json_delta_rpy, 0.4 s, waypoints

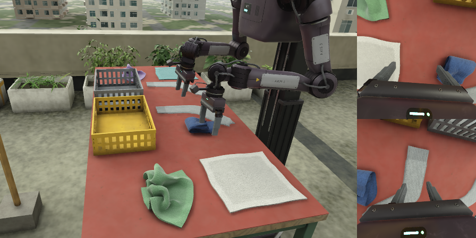R 360 -153 906, 12 -15 -98, 18 -97 17, 52. L 348 186 897, 12 10 -99, 5 -99 -9, 110. Base. Camera 723 1012 1391, -26 -85 -47, -96 27 5

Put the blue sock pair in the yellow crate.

{"right": {"position": {"x": 29.9, "y": -38.0, "z": -2.9}, "rotation": {"roll": 2.9, "pitch": 1.4, "yaw": -24.7}, "grip": 0.45}, "left": {"position": {"x": -9.0, "y": -60.0, "z": -7.5}, "rotation": {"roll": -0.8, "pitch": -3.5, "yaw": -2.2}}, "base": {"forward": 0.0, "left": 0.1, "turn_left": 0.0}}
